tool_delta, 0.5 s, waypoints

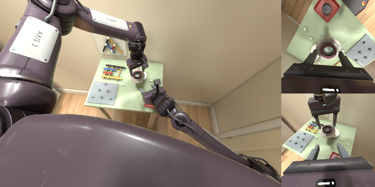R 36 563 331, -30 58 76, 93 0 37, 60. L -21 595 473, 0 100 1, -89 1 -46, 72. Camera 759, 0 88 47, 100 0 0

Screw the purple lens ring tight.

R500499500 L528537442529475500500
